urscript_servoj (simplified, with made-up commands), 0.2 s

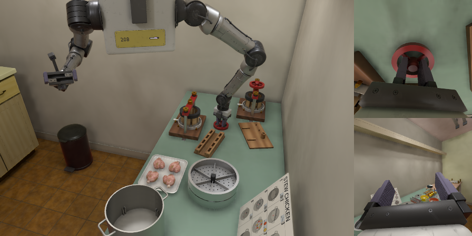R joints -59 10 25 139 -8 44 35, 199 -324 1330, 82 28 49, 28 -96 9, 94. L joints 1 61 -110 85 -35 -30 -96, -74 458 846, 0 0 -100, 74 67 0, 26. Torso joints 741. Base. Camera 1226 -27 1757, -83 13 -54, 16 99 0
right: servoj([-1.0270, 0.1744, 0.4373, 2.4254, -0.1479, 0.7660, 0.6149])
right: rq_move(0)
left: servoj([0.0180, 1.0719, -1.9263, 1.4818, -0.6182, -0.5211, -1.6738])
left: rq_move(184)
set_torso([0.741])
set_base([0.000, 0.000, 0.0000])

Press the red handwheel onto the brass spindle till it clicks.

left: rq_move(254)
set_base([0.000, 0.000, -0.0003])
